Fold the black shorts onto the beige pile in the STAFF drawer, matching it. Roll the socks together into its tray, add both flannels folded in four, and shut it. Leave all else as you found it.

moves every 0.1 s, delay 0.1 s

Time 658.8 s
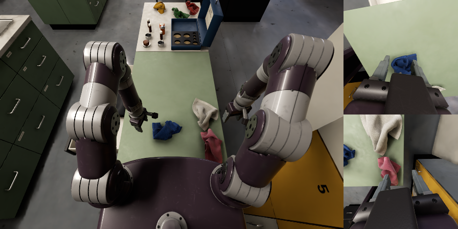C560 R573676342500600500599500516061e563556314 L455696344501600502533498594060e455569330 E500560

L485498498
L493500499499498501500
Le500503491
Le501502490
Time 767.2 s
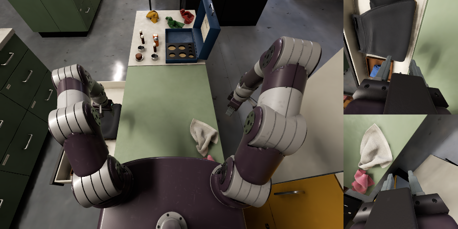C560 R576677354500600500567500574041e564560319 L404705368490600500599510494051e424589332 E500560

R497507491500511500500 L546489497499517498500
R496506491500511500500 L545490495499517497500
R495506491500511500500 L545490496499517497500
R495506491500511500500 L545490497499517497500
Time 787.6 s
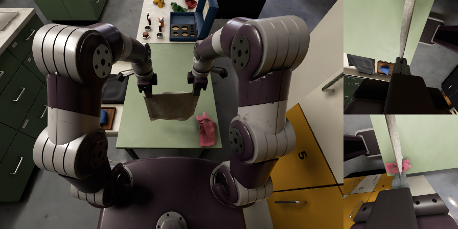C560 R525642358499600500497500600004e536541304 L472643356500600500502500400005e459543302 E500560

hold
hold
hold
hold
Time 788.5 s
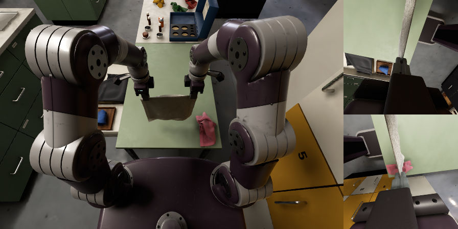C560 R520644354499600500498500600004e533541302 L467645353501600501502501400005e456542300 E500560

R477512477 L475511480
R478512477 L476511480500501501500
R478512478500501500500 L476511481
R477512477500502500500 L475511480
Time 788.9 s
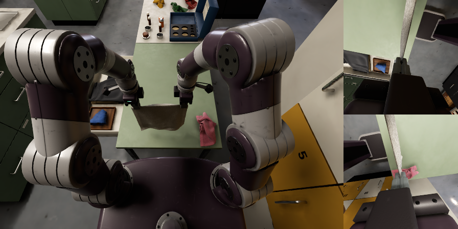C560 R510649345500600500499500600004e529541301 L457651344501600501500501400005e453541297 E500560

R477512477 L475511480
R479513479499501500500 L477512482500501501500
R488518493 L486517496
R498522509 L496521510
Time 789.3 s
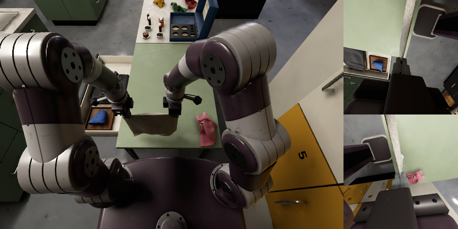C560 R499655336500600500501500600004e522543299 L446656336501600501498501400005e448541296 E500560

R503520518 L500518519
R503515520 L501513521
R503512518 L501511519
R503511517 L500510518
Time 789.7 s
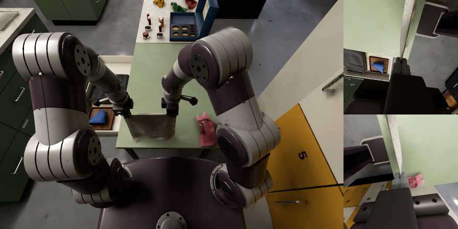C560 R498663342500600499501501600004e519549307 L445664342501600500498500400005e447547305 E500560

R503512519 L500511520
R503515521 L501513522
R503516522 L501514524
R503516522 L500514524
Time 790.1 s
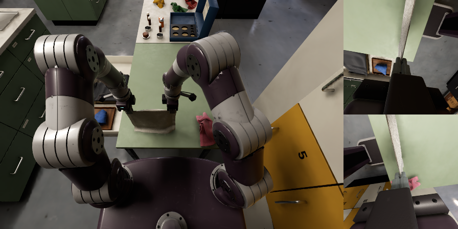C560 R498668351500600499501501600004e518555314 L445670352501600500498500400005e447554314 E500560

R503517521502501499500 L500515522502500501500
R503518521504501499500 L501516522503500501500
R503519521505500500500 L501517522504499501500
R503520521504500500500 L500518523505499500500
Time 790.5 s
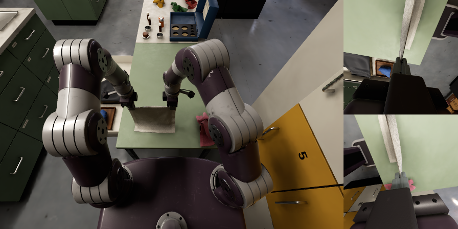C560 R499676361500600501502499600004e517564321 L445678361500600501498501400005e447561321 E500560

R503520521504501500500 L500519522505500500500
R503520520504501500500 L500519520504500501500
R503520518504500499500 L501518520504500501500
R503519518505500499500 L501517520505500500500
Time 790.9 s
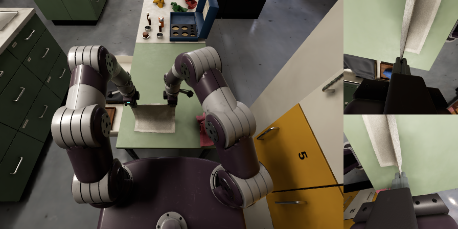C560 R499685370499600506501494600004e517573327 L445687371501600507498507400005e447570327 E500560

R503519520505501500500 L500517521505499500500
R503518519505501500500 L500516521505499501500
R503511512 L500509514
hold
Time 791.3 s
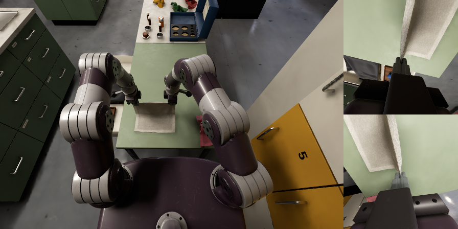C560 R499693379500599512501488599004e516582331 L446695380501599512499512401005e447580332 E500560

L501498500
R503500498
L500498500501500500500
hold
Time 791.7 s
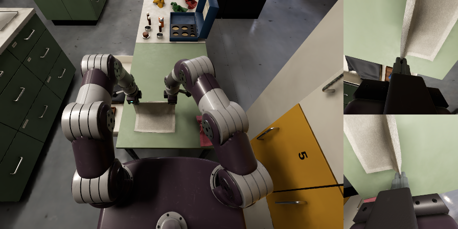C560 R499694380500599514501486599004e516583331 L446696381500599513499513401005e447581333 E500560

R503500499
hold
R502502491503500499500 L499500492503500501500
R500505479507500499500 L497503480507499502500
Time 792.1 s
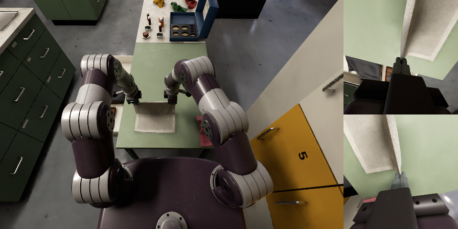C560 R499694380500599514501486599004e516583331 L446696381501599513498513401005e447581333 E500560

R499508472510501499500 L497507474510499503500
R500511472510501500500 L499511474510500502500
R501515473509500500500 L500514476510500501500
R501519474509500500500e502511483 L499517478510500501500e499514491
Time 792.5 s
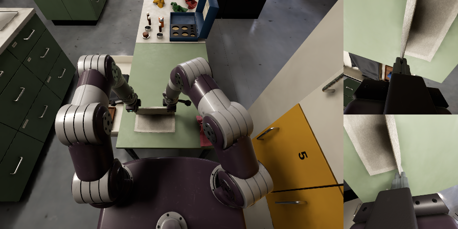C560 R498698371501596526501474596004e513581326 L445699372499597525498525403005e447578330 E500560

R502521474510501500500 L499520479510499501500
R500526472511501501500 L499522480511499501500
R501528473512501501500 L499526478512500502500
R503530473512501500500 L500529477513500502500
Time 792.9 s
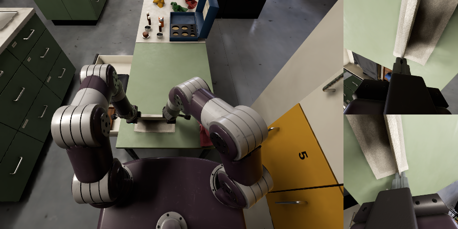C560 R497706361501592540501460592004e513590313 L444708362498592539499539408005e446585327 E500560

R503528477513500500500 L501528481514500502500
R502524482513500500500 L501523487514500501500
R502515489508500501500e497521488 L500513493509499501500
R502506494503500501500e497507498 L500504497
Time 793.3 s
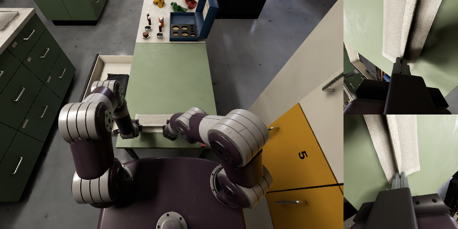C560 R497718353501582557501443582004e514607300 L444720354497583556497556417005e446602327 E500560

Re498502500
hold
R503500498500501500516 L501499500501500500515
R503500500 L500499503
